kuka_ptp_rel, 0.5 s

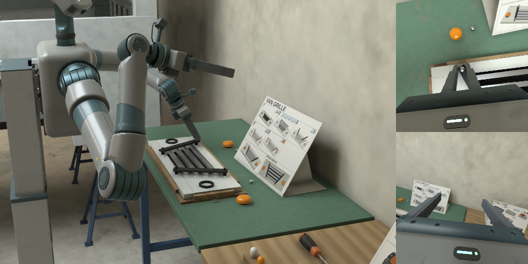R joints 11 65 57 142 -95 91 24, 435 -464 514, 95 15 -29, 17 -98 5, 128. L joints 73 54 -95 122 -136 72 78, 600 266 60, 47 0 -88, 0 -100 0, 25. Torso joints 817. Base. Camera -61 -1851 816, 29 90 -32, 95 -30 -1

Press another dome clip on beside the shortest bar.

R: PTP_REL {A1 -0.02, A2 0.02, A3 -0.15, A4 -0.06, A5 -0.10, A6 -0.10, A7 -0.03}
L: PTP_REL {A1 3.67, A2 -5.11, A3 2.18, A4 -9.39, A5 9.56, A6 -0.86, A7 -9.53}
L: GRIP(33.5)
